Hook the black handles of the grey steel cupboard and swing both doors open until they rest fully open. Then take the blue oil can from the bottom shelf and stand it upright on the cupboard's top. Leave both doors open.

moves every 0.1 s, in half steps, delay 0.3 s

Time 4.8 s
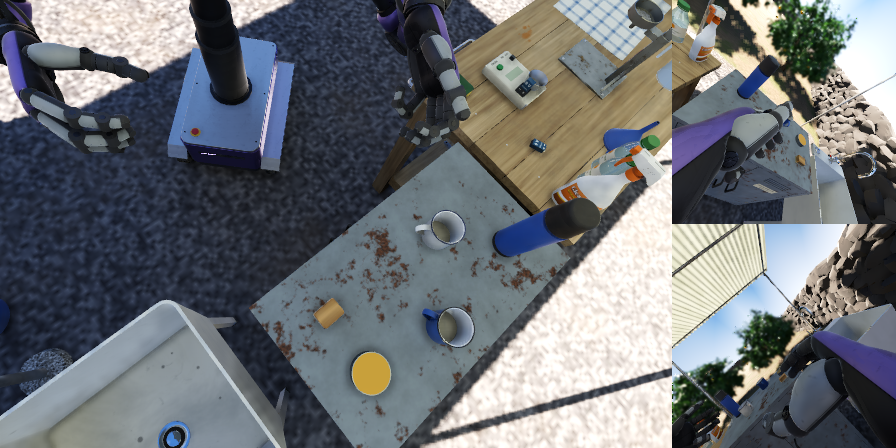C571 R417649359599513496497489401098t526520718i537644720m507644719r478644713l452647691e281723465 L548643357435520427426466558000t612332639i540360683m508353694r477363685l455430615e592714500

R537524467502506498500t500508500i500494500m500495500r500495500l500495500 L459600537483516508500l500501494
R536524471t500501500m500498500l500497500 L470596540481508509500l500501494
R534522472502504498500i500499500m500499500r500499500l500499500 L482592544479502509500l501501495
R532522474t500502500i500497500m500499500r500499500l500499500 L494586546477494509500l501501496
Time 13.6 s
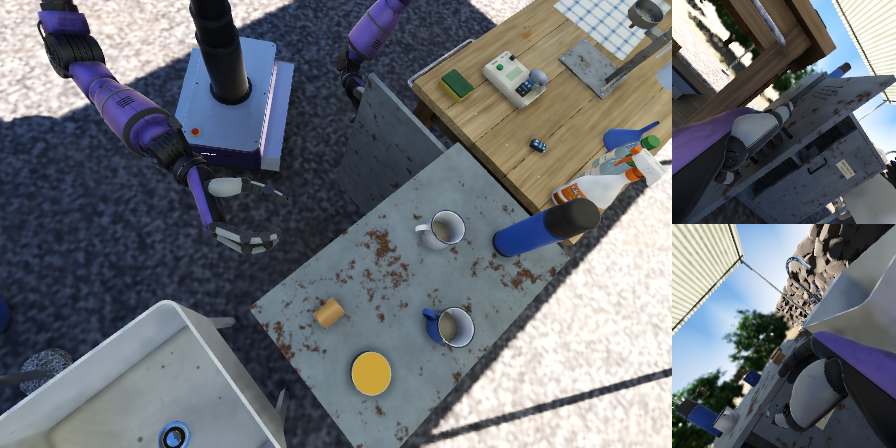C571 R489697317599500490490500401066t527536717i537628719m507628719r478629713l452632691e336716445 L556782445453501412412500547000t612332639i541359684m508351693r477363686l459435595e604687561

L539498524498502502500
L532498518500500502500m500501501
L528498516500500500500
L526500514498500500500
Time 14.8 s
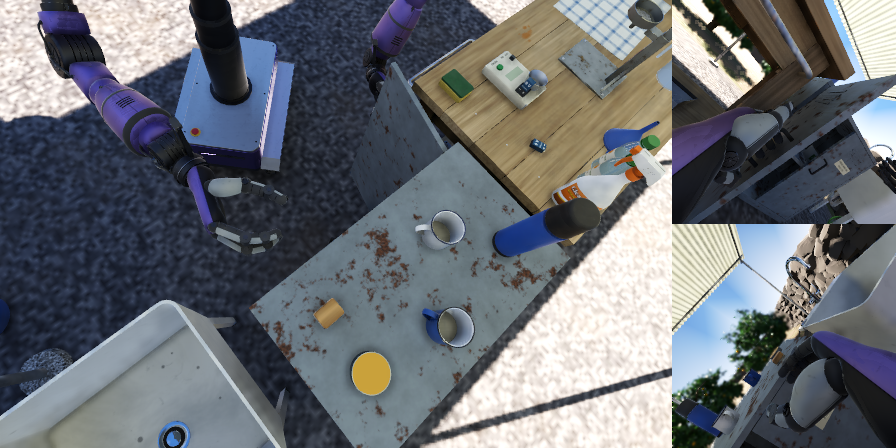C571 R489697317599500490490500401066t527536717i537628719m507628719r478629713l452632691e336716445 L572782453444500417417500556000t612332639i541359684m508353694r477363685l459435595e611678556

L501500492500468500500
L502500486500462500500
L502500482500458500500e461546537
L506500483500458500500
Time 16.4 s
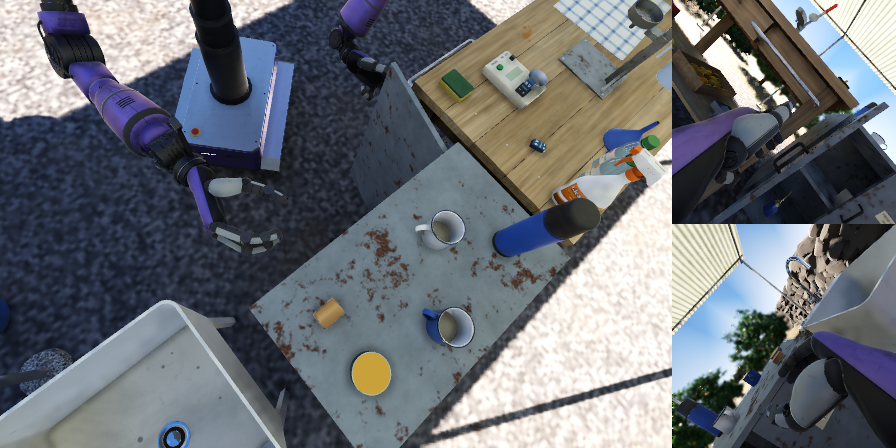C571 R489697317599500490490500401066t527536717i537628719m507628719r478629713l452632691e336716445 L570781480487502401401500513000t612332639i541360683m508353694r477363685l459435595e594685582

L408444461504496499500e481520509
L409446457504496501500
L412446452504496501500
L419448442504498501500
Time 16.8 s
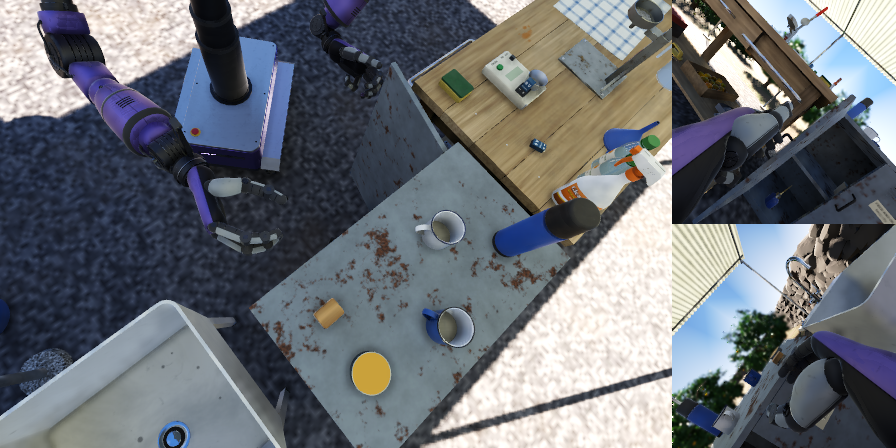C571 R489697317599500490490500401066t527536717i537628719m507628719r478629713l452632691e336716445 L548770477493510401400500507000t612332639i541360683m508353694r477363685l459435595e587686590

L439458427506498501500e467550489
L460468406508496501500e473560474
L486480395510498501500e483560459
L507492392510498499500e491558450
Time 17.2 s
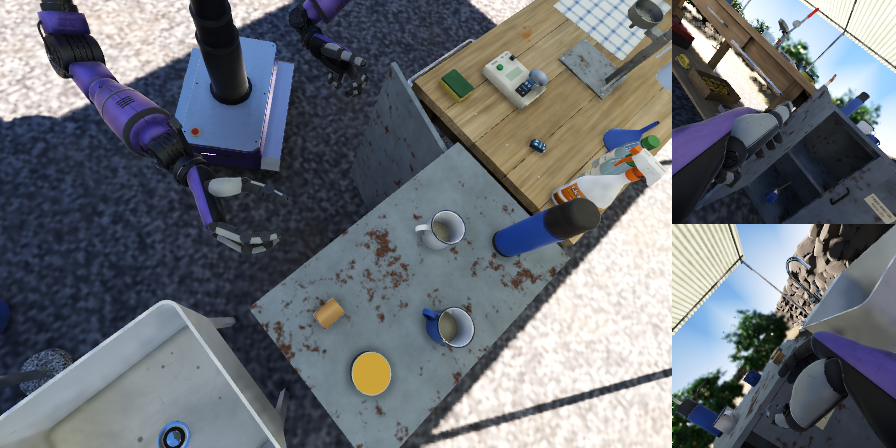C571 R489696317599500490490500401066t527536717i537628719m507628719r478629713l452632691e336716445 L533761467499516401400500501000t612332639i541360683m508353694r477363685l459435595e581691594

L517498393512498500500e494556443
L521498394512496502500e490560438
L519498394514496502500e483566435
L519498394514494500500e478572428
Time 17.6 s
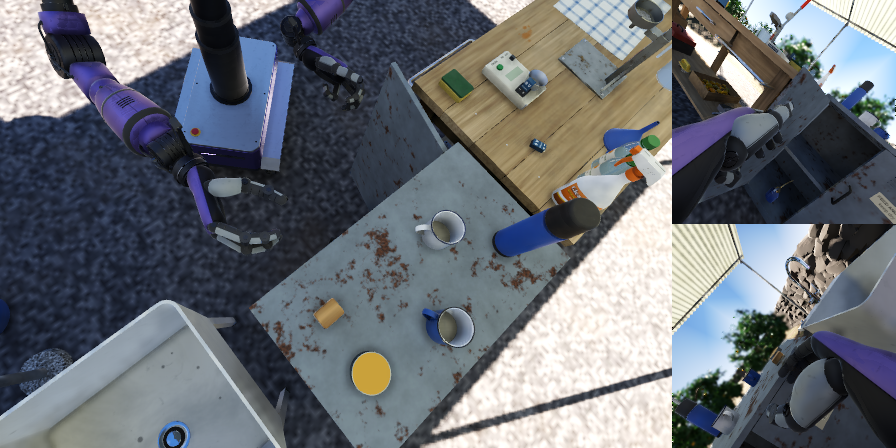C571 R489697317599500490490500401066t527536717i537628719m507628719r478629713l452632691e336716445 L533759441504525403400499496000t612332639i541360683m508353694r477363685l459435595e575705586

L519496394514494500500e473574418
L519496394514494500500e470572411
L519498394514494502500e469572403
L519496394514494502500e466570394
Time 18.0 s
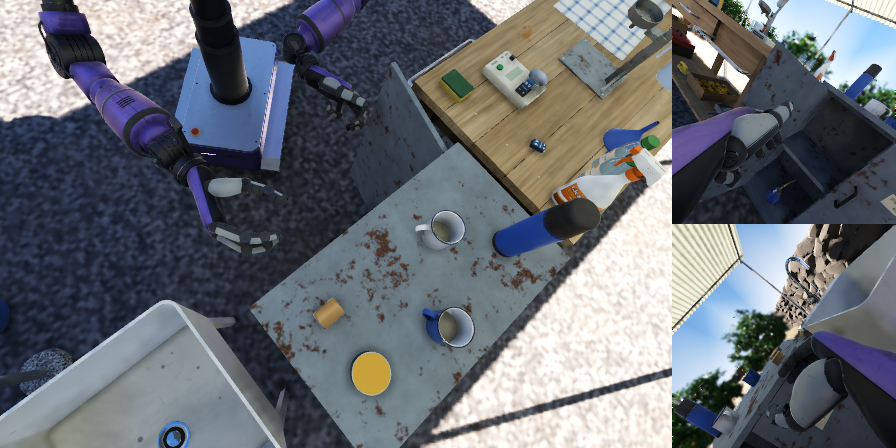C571 R489697317599500490490500401066t527536717i537628719m507628719r478629713l452632691e336716445 L537760418508534406400499491000t612332639i541360683m508353694r477363685l459435595e571718573

L519498394516494500500e465566388
L519496394514494500500e462558382
L518496398514494500500e462550380
L517498403514494502500e465542384
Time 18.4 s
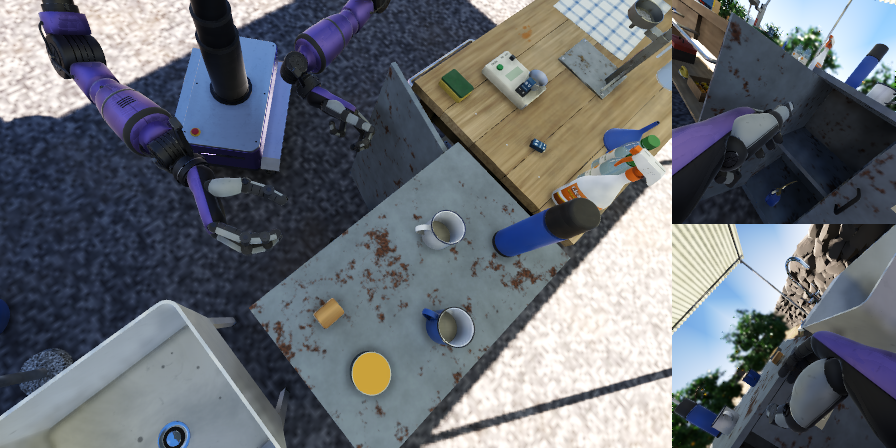C571 R489697317599500489489500401066t527536717i537628719m507628719r478629713l452632691e336716445 L541761399512542410401499486000t612332639i541360683m508353694r477363685l459435595e567728559

L513498423510496501500e471532401
L510496445508496501500
L504494472
L501494490
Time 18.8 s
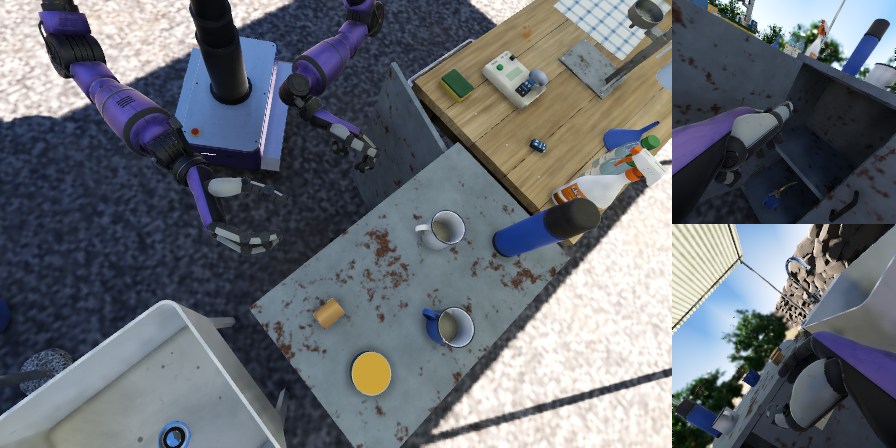C571 R489697317599500489489500401066t527536717i537628719m507628719r478629713l452632691e337716445 L546762376516552416402500481000t612332639i541360683m508353694r477363685l459435595e559739534

hold
hold
hold
hold
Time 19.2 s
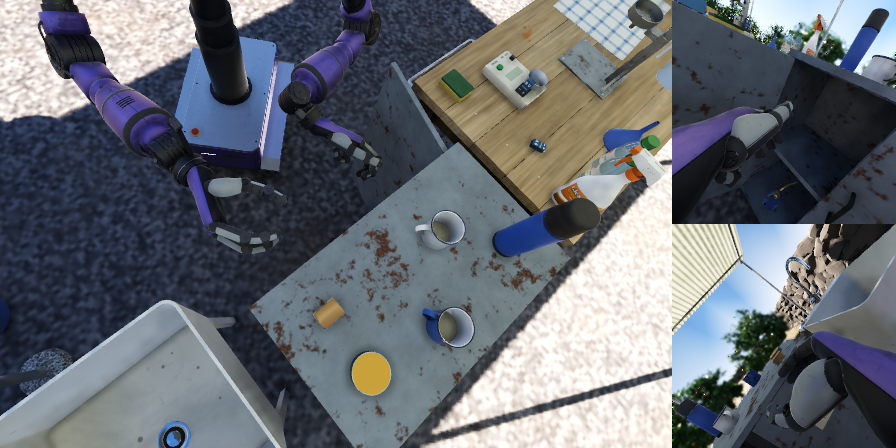C571 R489697317599500490490500401066t527536717i537628719m507628719r478629713l452632691e336716445 L547762372517553417402500480000t612332639i541360683m508353694r477363685l459435595e558740529

R501500504 L500500502
R501506504e502492486 L500506502e483514492
R501514504e506504489 L499514504e470528498
R501522504e507516491 L499524504e466538499
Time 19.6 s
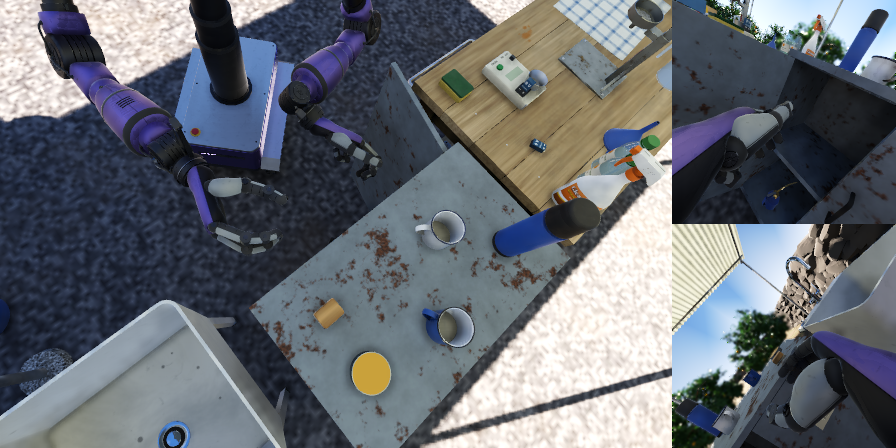C571 R489697317599500490490500401066t527536717i537628719m507628719r478629713l452632691e336716445 L547762372517553417402500480000t612332639i541360683m508353694r477363685l459435595e558740529

R501528504e505524491 L500528502e468544498
R503534505e506532489 L500534502e468552498
R501542504e506540489 L499540504e466556497
R501548504e505542491 L502548502e468556498
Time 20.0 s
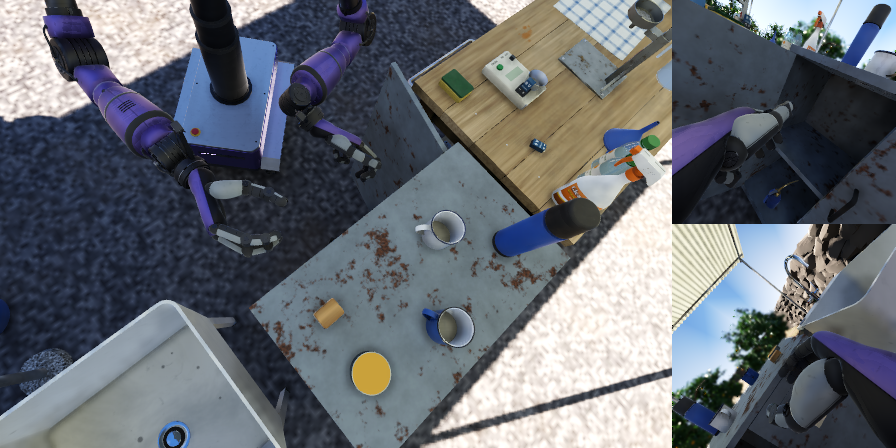C571 R489702317600500490490500400066t527536717i537628719m507628719r478629713l452632691e337722446 L546767372516554417402500481000t612332639i541360683m508353694r477363685l459435595e553746532

R501552506500500498500e503540490 L500554502e468554498
R503546506e503538490 L502548502e473552494
R501544504e504538488 L499542504e475552492
R501538504e504538486 L500538502500500500500e479550491
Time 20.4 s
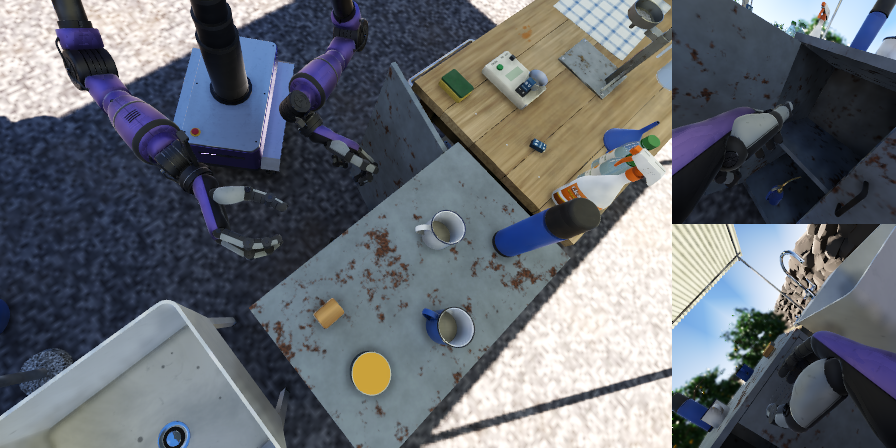C571 R489713317600500490490500400066t527536717i537628719m507628719r478629713l452632691e339733447 L546778372516554417402500481000t612332639i541360683m508353694r477363685l459435595e548757535

R501540504e502538488 L500540502e479550489
R501538504e502538486 L500538502e482548487
R501540504e502538488 L499540504e481548489
R501538504e502538488 L502540502e483548490
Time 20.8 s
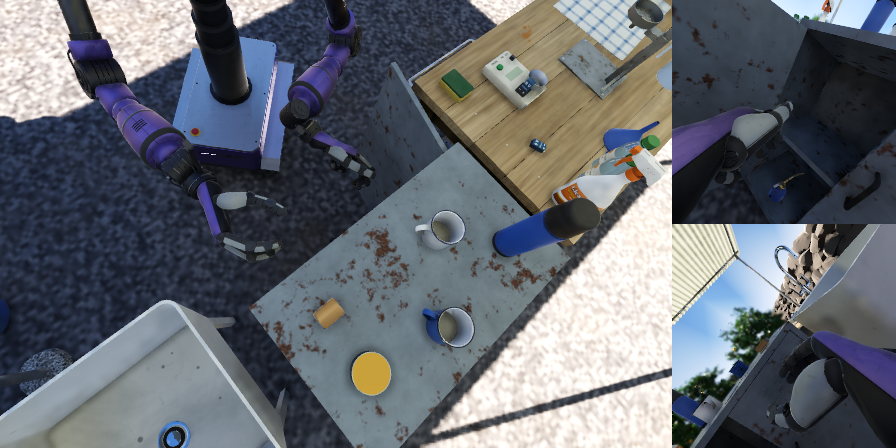C571 R489722317599500490490501401066t527536717i537628719m507628719r478629713l452632691e340744448 L546787372516554417402500481000t612332639i541360683m508353694r477363685l459435595e544766537

R503540505e502540488 L502542502e483548490
R503538505e502540488 L500540502e483548490
R501538504e502540488 L498538502e483548490
R499536504500500500500e502540488 L500538502e486548488
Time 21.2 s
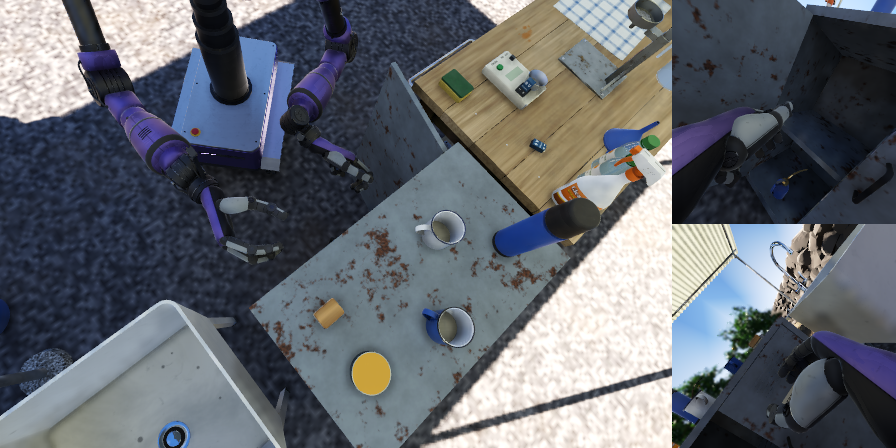C571 R489730317599500490490501401066t527536717i537628719m507628719r478629713l452632691e341753448 L547795373516554417402500480000t612332639i541360683m508353694r477363685l459435595e542773538

R499540504e500542488 L500542502e483548490
R501540504e500542488 L500542502e485548490
R504542503e502542488 L500542502e485548490
R502540502e502542488 L502540502500500498500e485548490
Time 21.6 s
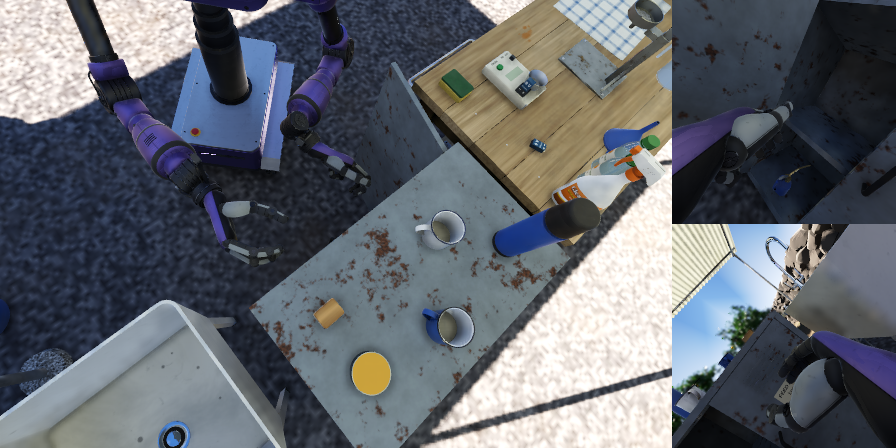C571 R489739317599500490490501401066t527536717i537628719m507628719r478629713l452632691e343764449 L547804373516554418402500480000t612332639i541360683m508353694r477363685l459435595e540782538

R501538504e501544490 L502540502e485548490
R501538504e501544490 L500540502e485548490
R503540505e503544490 L498544502e485548490
R502540502e503546490 L500540500e485546490
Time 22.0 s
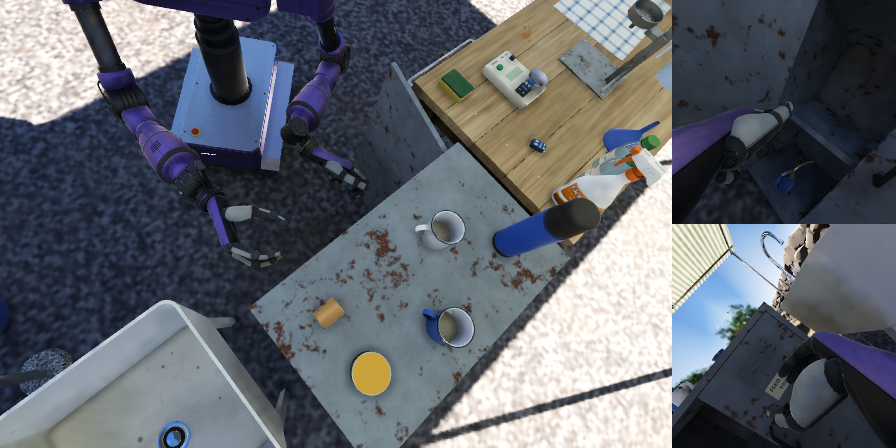C571 R489749317599500490490501401066t527536717i537628719m507628719r478629713l452632691e344775450 L547813373517554418402501481000t612332639i541360683m508353694r477363685l459435595e538792539

R499540504500500498500e501546492 L500538500e487546490
R499538504e501544492 L500538502e487546490
R502540502e503546492 L500540502e487546492
R502540502e503546490 L502542502e485546492
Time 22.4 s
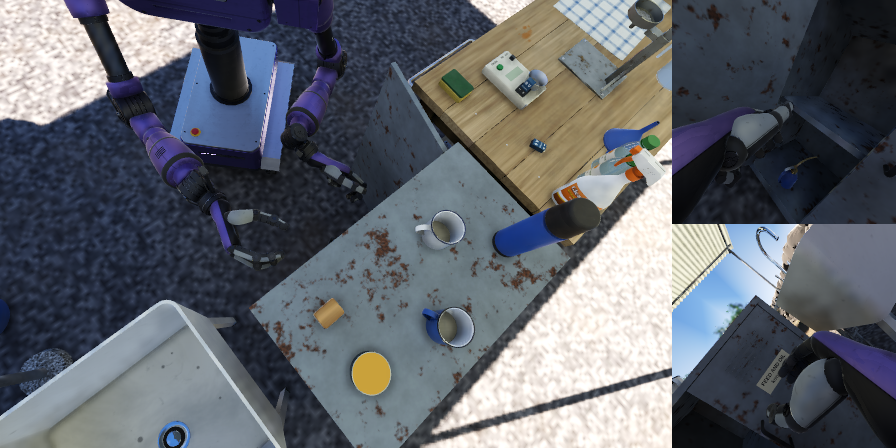C571 R489758317600500490490501400066t527536717i537628719m507628719r478629713l452632691e346787450 L547822373517554418402501481000t612332639i541360683m508353694r477363685l459435595e536801540

R501538504e503546492 L502540502e485546492
R499536504e503546492 L500538500e485546492
R502536502e505546493 L498538500e485546492
R502538502e507546493 L500540500e485546492
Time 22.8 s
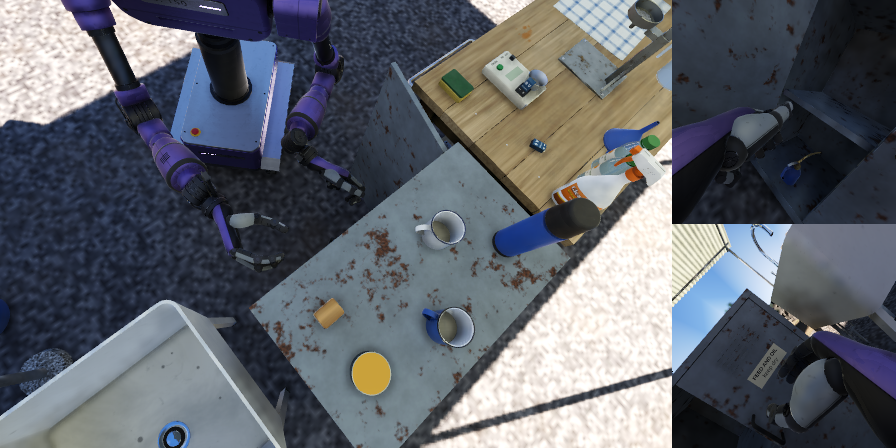C571 R489768317600500490490501401066t527536717i537628719m507628719r478629713l452632691e348801452 L547833373517555418402501481000t612332639i541360683m508353694r477363685l459435595e533812541

R502538502e505546495 L500540500e485546494
R500534502e507546495 L500538500e485544494
R500530502498500500500e509546495 L500532500498500500500e483544494
R502522502e513546496 L500524500e485544492
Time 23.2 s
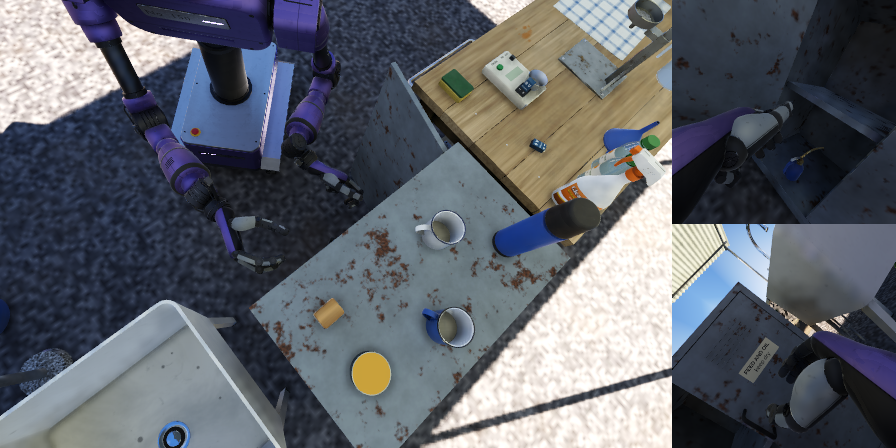C571 R489777317600500490490501400066t527536717i537628719m507628719r478629713l452632691e351812453 L547841373517554418402501481000t612332639i541360683m508353694r477363685l459435595e530821541

R502514502e511532495 L500516500e485536490
R502506502e506516497 L500510500498498500500e485522490
R500494502e503502496 L500502500e485510492
L500500500e489506492
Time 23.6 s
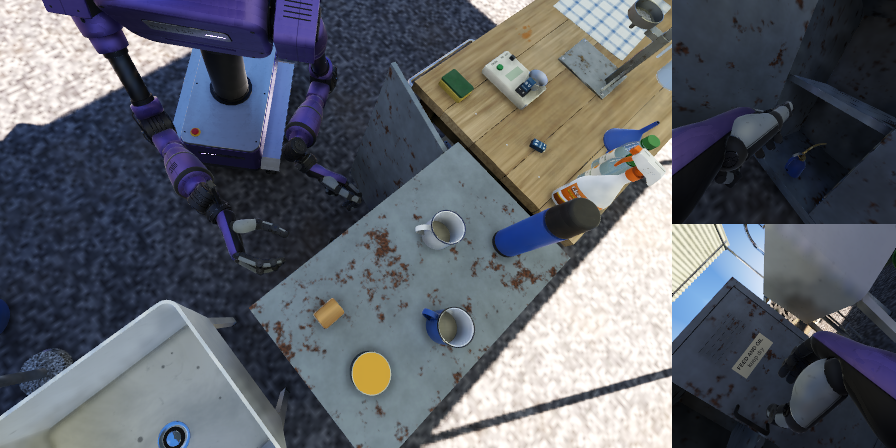C571 R489783317600501490490501400066t527536717i537628719m507628719r478629713l452632691e355821454 L547847372516554418402501481000t612332639i541360683m508353694r477363685l459435595e528829542

R501502504500500500500
L500502502
hold
R500500502l500491500 L500500502
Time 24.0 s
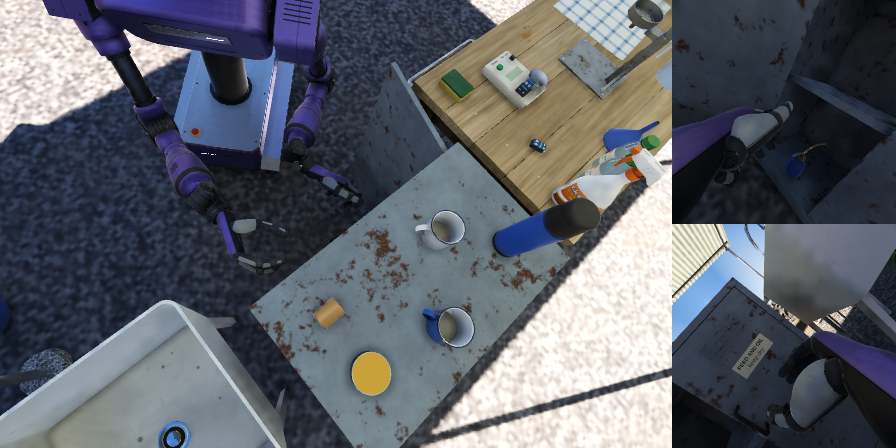C571 R489782317600500490490500400066t527536717i537628719m507628719r478629713l452632691e356822454 L547847372517553417402500480000t612332639i541360683m508353694r477363685l459435595e526829541

Rl499488500
Rl499487500
Rl500488499
Rl500488498
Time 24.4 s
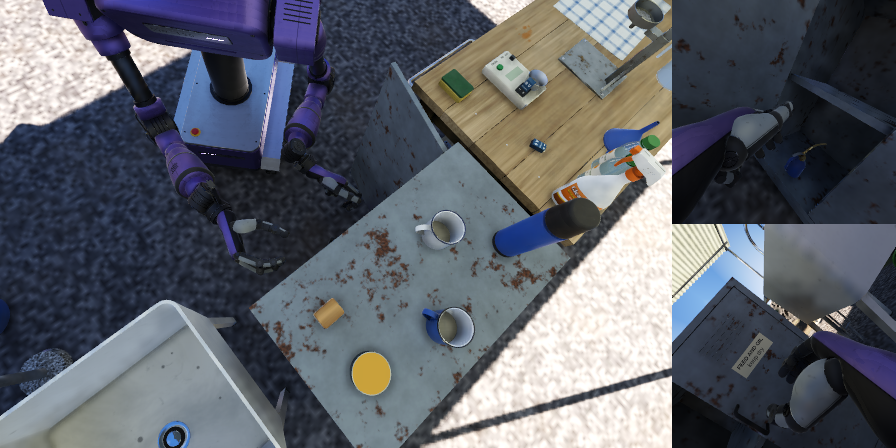C571 R489782317600500490490500400066t527536717i537628719m507628719r478629713l452627691e356822454 L547847372517553417402501480000t612332639i541360683m508353694r477363685l459435595e526829542

Rl501488498
Rl502489497
Rl503489497
Rl504490497
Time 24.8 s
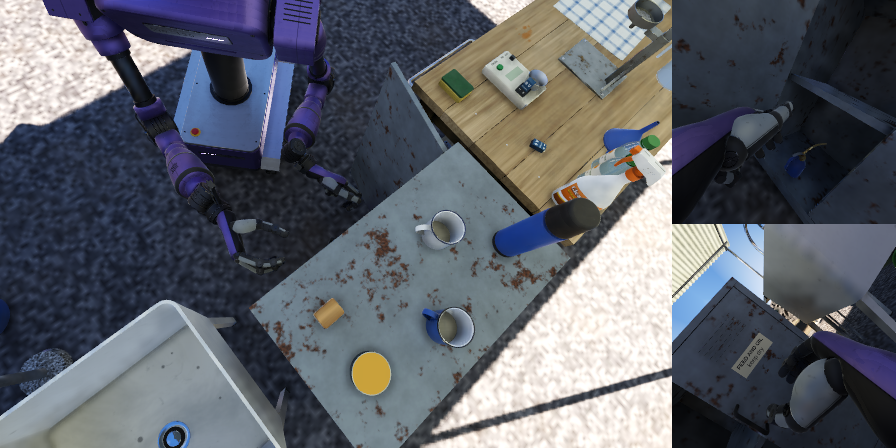C571 R489782317600500490490500400066t527536717i537628719m507628719r478629713l451609689e356822454 L547847372517553417402500480000t612332639i541360683m508353694r477363685l459435595e526829542

Rl504490496
Rl504490496
Rl504490496
Rl504490495
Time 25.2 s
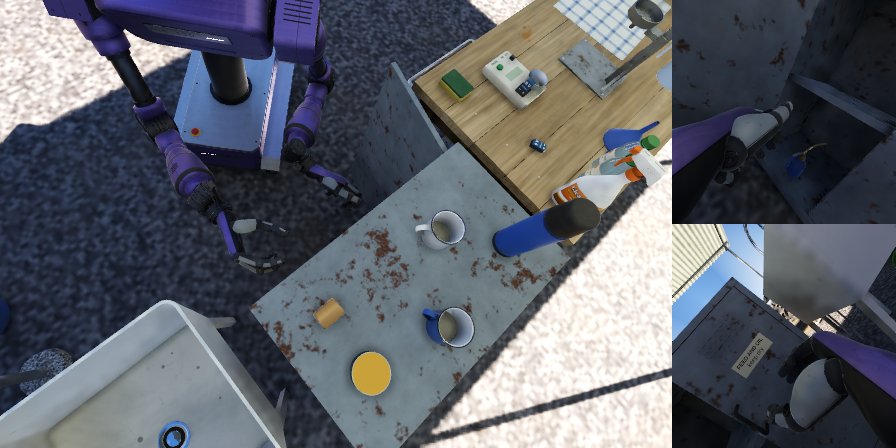C571 R489782317600500490490500400066t527536717i537628719m507628719r478629713l455595685e356822454 L547847372517553417402500480000t612332639i541360683m508353694r477363685l459435595e526829542

Rl504491495
Rl504491494
Rl503491494
R500498500l503491494
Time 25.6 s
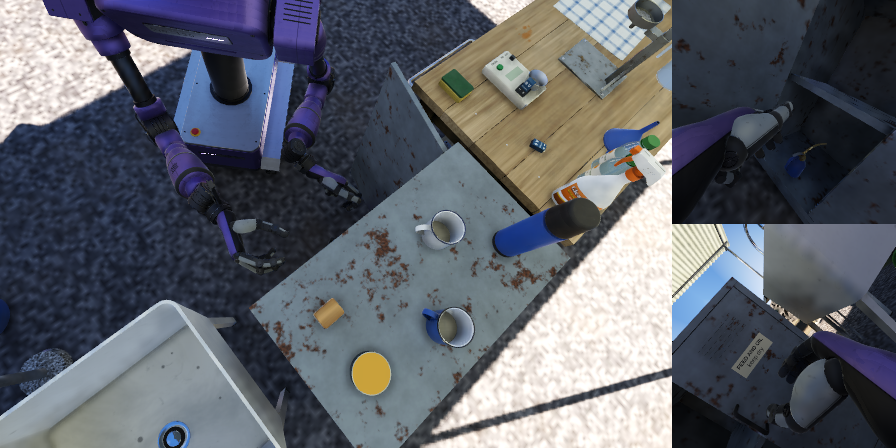C571 R489782317600500490490500400066t527536717i537628719m507628719r478629713l461582679e356822454 L547847372517553417402501480000t612332639i541360683m508353694r477363685l459435595e526829542

Rl503492494
Rl503492493
Rl503492493
Rl503492493
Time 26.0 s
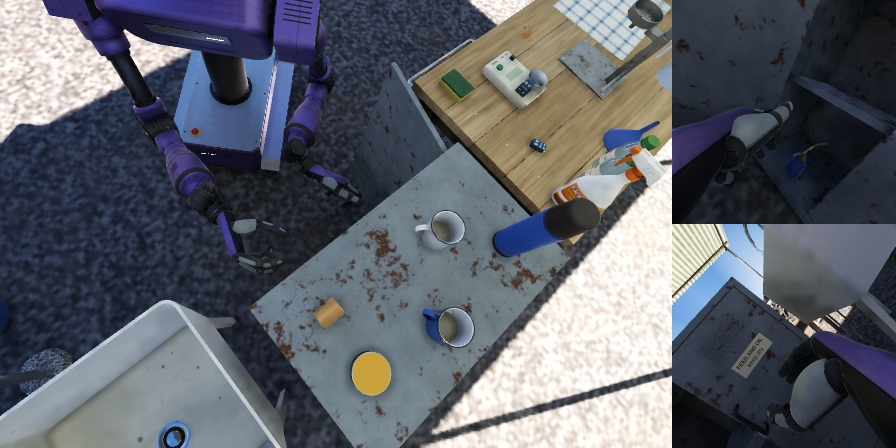C571 R489782317600500490490500400066t527536717i537628719m507628719r478629713l464572672e356822454 L547847372517553417402501480000t612332639i541360683m508353694r477363685l459435595e526829542

Rl503493492e484496484
Rl503493492e464494469
Rl503493492e447490456
Rl502494492e440486451
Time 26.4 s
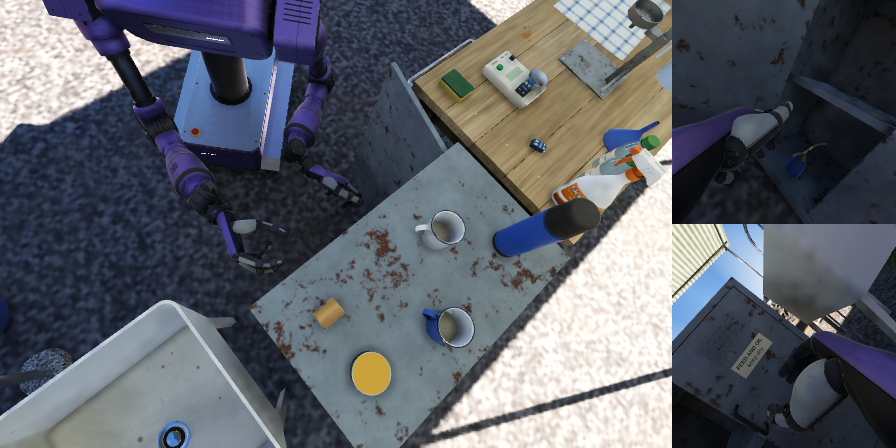C571 R489782317600500490490500400066t527536717i537628719m507628719r478629713l469560661e355822454 L547847372517553417402500480000t612332639i541360683m508353694r477363685l459435595e526829542

Rl502494492e440482449
Rl502495492e442480450
Rl501496493e444478450
Rl501498495e448476450
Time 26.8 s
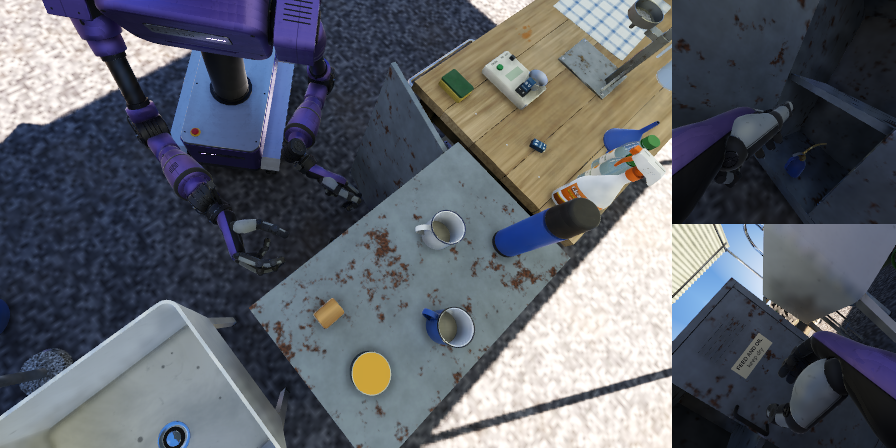C571 R489782317599500489489500401066t527536717i537628719m507628719r478629713l472552651e346820447 L547847372517553417402500480000t612332639i541360683m508353694r477363685l459435595e526829542

Rl500499496e452474453
Rl500500496e454472453
Rl500500496e458472456
Rl500500496e462472456
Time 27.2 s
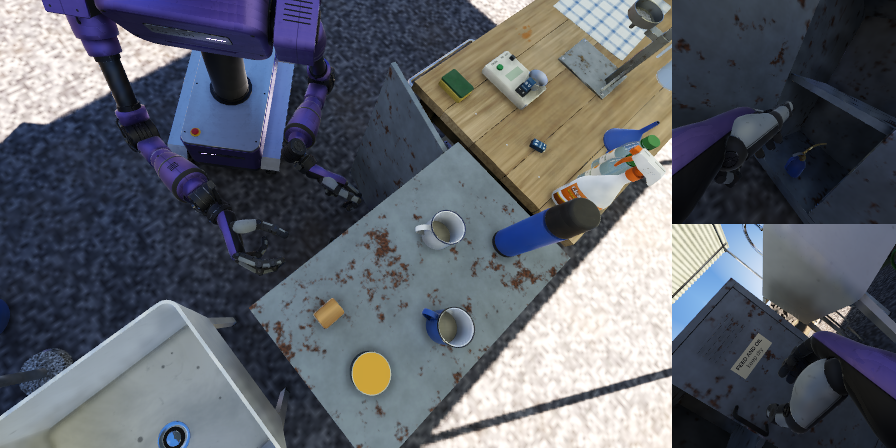C571 R489782317599499489489500401066t527536717i537628719m507628719r478629713l473548644e339818442 L547847372517553417402501480000t612332639i541360683m508353694r477363685l459435595e526830542

Rl500500496e463470459
Rl500500496e465468459
Rl500500496e467468459
Rl500500496e469468461
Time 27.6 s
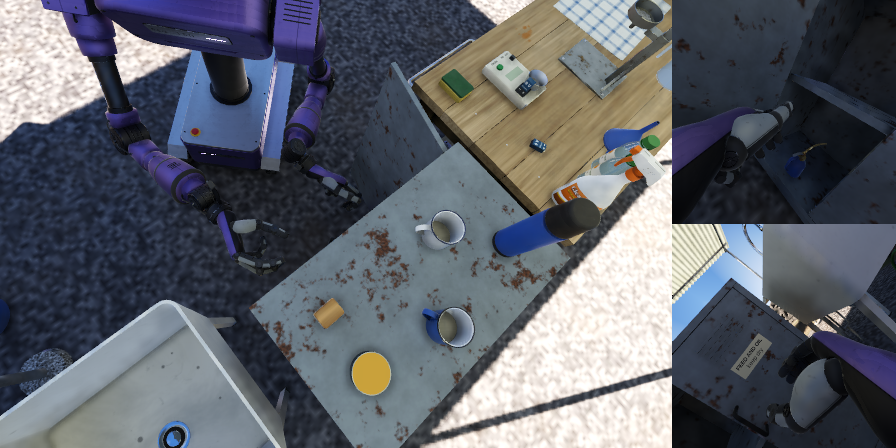C571 R489782317599499489489500401066t527536717i537628719m507628719r478629713l473548637e330813434 L547847372517553417402501480000t612332639i541360683m508353694r477363685l459435595e526830542

Rl500500496e471468462
Rl500500496e473466462
Rl500500496e473464462
R508496503l500500497e486468468
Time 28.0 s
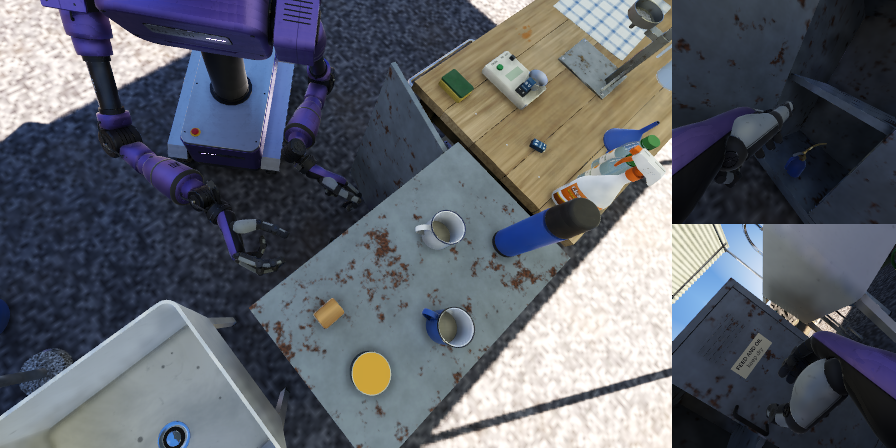C571 R489782317599499490490500401066t527536717i537628719m507628719r478629713l473548633e326810429 L547847372517553417402501480000t612332639i541360683m508353694r477363685l459435595e526830542

R531498510l499501497e515482482
R558498520l499501497e545492492
R584498532l499501497e566490493
R596498535l500501496e573480486
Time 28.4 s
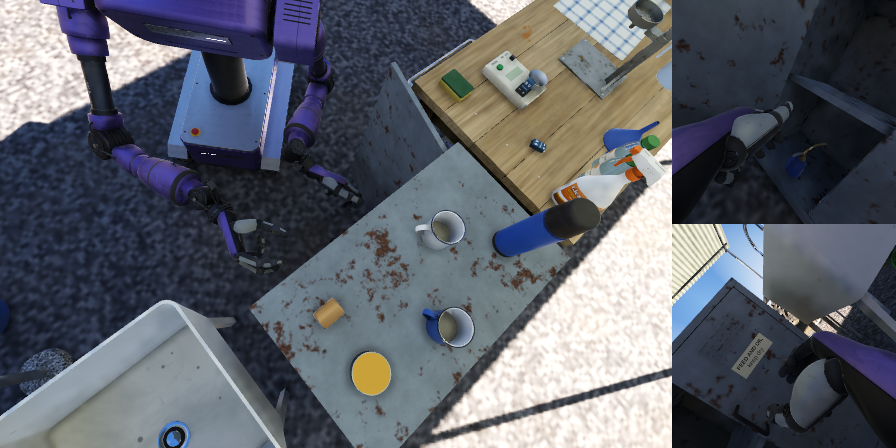C571 R490782317599499490490500401066t527536717i537628719m507628719r478629713l473548628e321804423 L547847372517553417402501480000t612332639i541360683m508353694r477363685l459435595e526830542

R602498536l500501496e573470480
R592498533500502502500l500501496e568466477
R577498527l499501496e557468482
R560498518l499501497e552478491
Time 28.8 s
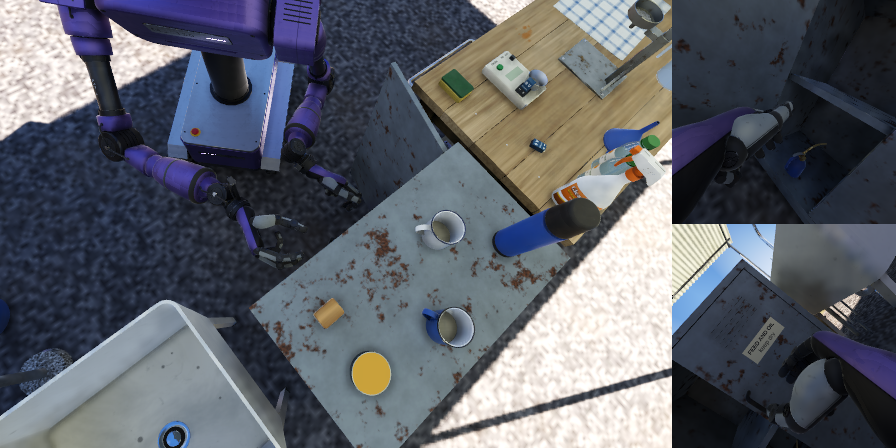C571 R510782324600499491491500400066t527536717i537628719m507628719r478629713l472550622e336800420 L547847372517554417402501480000t612332639i541360683m508353694r477363685l459435595e526830541

R549498513l499501497e546486500
R542498506l500501497e544490504
R539498495l500501497e544486500
R537498495l500501497e539478493
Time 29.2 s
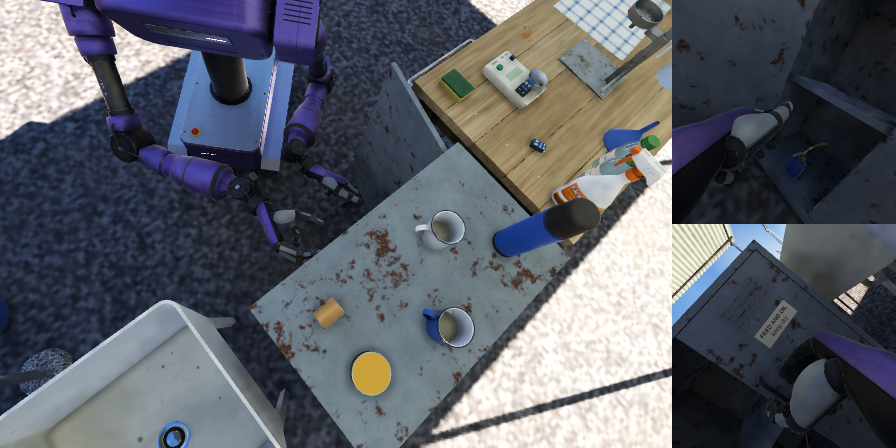C571 R523782328600499490490499400066t527536717i537628719m507628719r478629713l471551618e345797419 L547847372517553417402501480000t612332639i541360683m508353694r477363685l459435595e526830541

R534498505l499501497e531478492
R532496518l499501497e528488500
R537498527l499501497e531496508
R534498529l499502497e531500512
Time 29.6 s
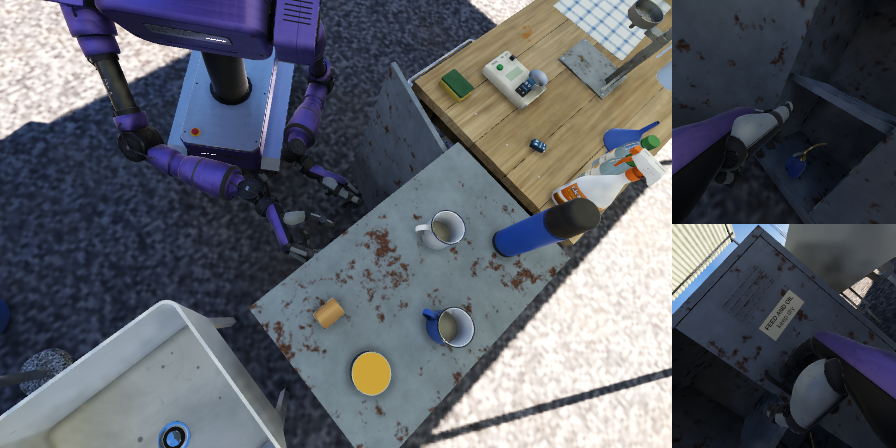C571 R531782327600499491491499400065t527536717i537628719m507626719r478629713l471552614e354794418 L547847372517553417402501480000t612332639i541360683m508353694r477363685l459435595e526830542

R526496530500496500500l499502497
R513496526l499502497
R493498523500492500500l499502497
R476496525500490500500l499502497
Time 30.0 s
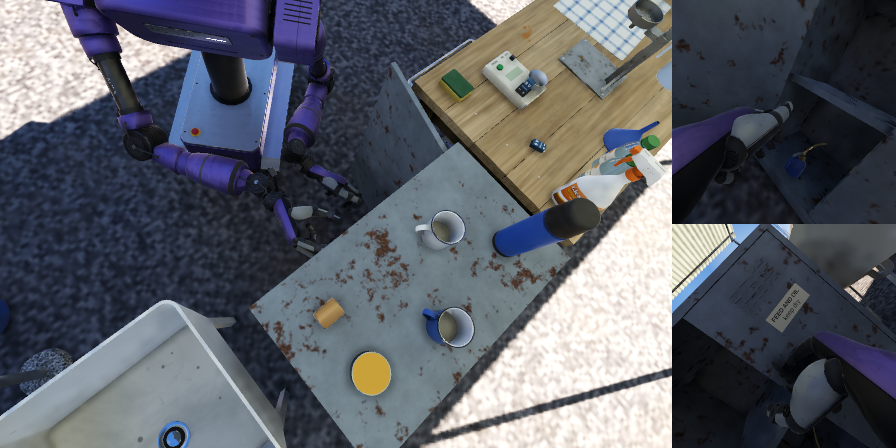C571 R538782333599500490490500401066t527536717i537628719m507627719r478629713l469554610e359792419 L547847372517553417402500480000t612332639i541360683m508353694r477363685l459435595e526830541

R462496529500488500500l499502497
R446496537498486500500l499502497
R431498543498482500500l499502497
R417496543498478500500l499502497
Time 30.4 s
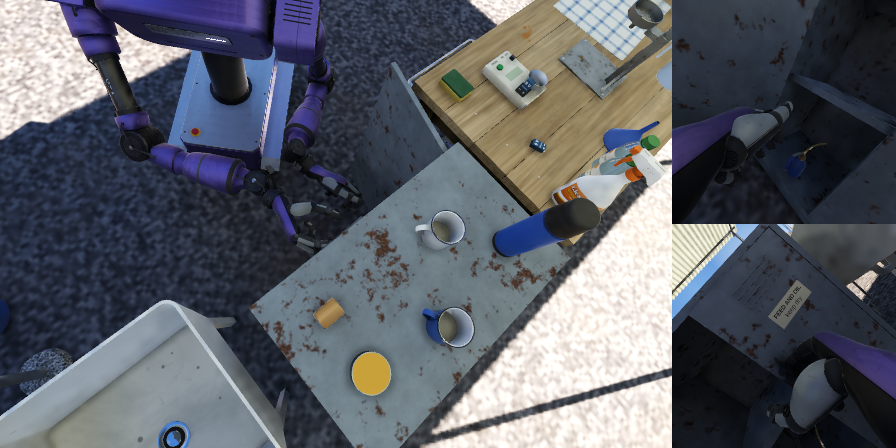C571 R536782337600500494494500400068t527536717i537632720m507628719r478631713l468557606e356793418 L547848372517553417402500480000t612332639i541360683m508353694r477363685l459435595e526830542

R405496542498476500500l499502497
R398496538498474498500l499502497e379502496
R395496532498472498500l499502497e384504506
R392496523498472498500l499502498e386494505
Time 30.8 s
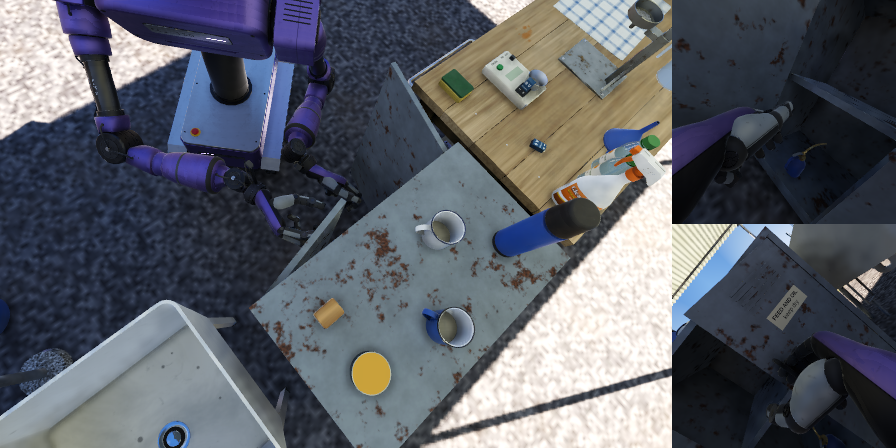C571 R517783348600501506506501400066t527536717i537629719m507628719r478629713l466560602e329793413 L547847372517553417402500480000t612332639i541360683m508353694r477363685l459435595e526829542

R389492515496474497500l499502498
R387494511496474497500l499502498
R389494503498474498500l499502498
R388496495498474498500l499502498
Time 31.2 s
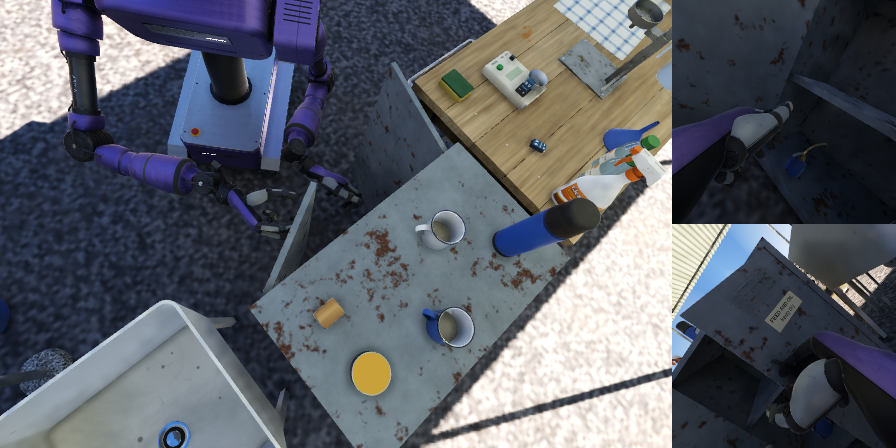C571 R494783354597501522522501403066t527536717i537629719m507628719r478629713l465562598e304790413 L547848372517553417402500480000t612332639i541360683m508353694r477363685l459435595e526829542

R387496486498476500500l500502498
R386496478498476500500
R389496471498476500500
R392498463498476502500
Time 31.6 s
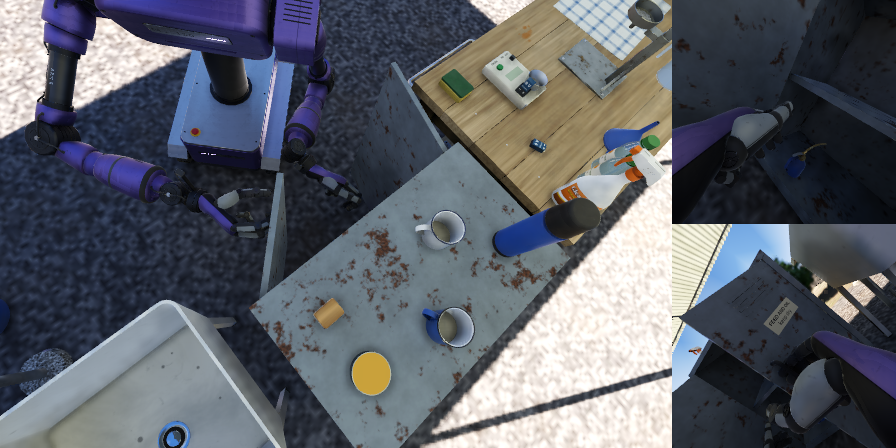C571 R474782355593500536536500407066t527536717i537629719m507628719r478629713l464565596e287781411 L547847372517553417402500480000t612332639i541360683m508353694r477363685l459435595e526829542

R395496455498478502500
R396496447498478502500
R399498442500480502500
R406498435498480502500
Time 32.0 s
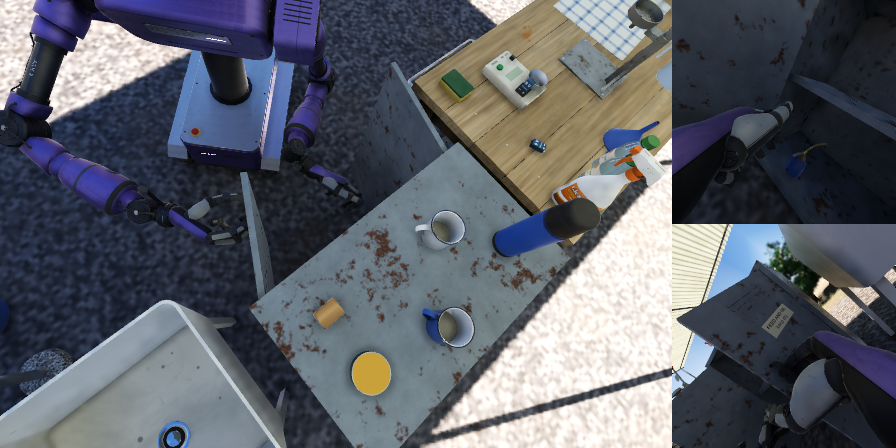C571 R450782350587499550550500413066t527536717i537629719m507628719r478629713l464566595e273766409 L547847372517553417402501480000t612332639i541360683m508353694r477363685l459435595e526829542

R413496429498482502500
R419496426498484502500
R429496428498488500500
R441496433
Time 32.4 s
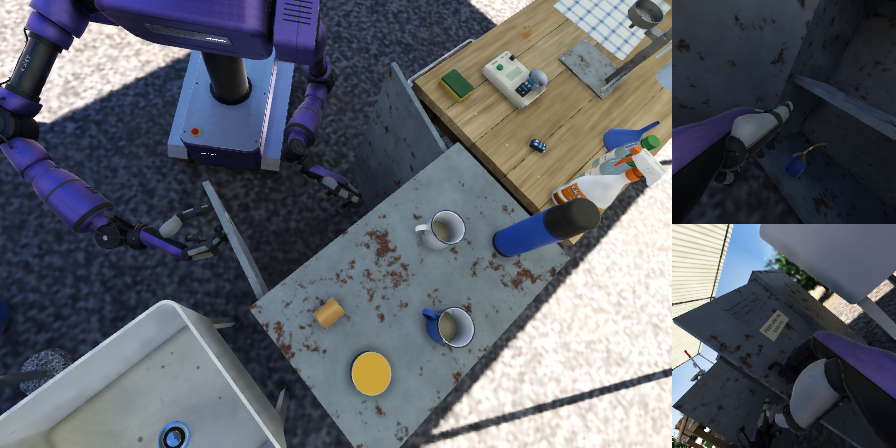C571 R427782335578499563563500422066t527536717i537629719m507628719r478629713l464566595e273754404 L546847372517554417402501480000t612332639i541360683m508353694r477363685l459435595e526830542

R455496445
R464496453
R473496462500502500500
R478496469
